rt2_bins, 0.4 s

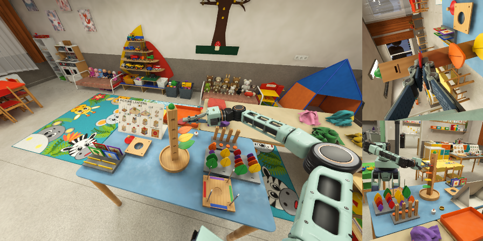R 450 427 357, -49 85 -20, 16 -14 -98, 3. Base. Camera -8 180 794, 65 40 -64, 52 -85 0

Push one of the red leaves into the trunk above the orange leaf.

0 128 128 128 128 128 128 224 128 128 128
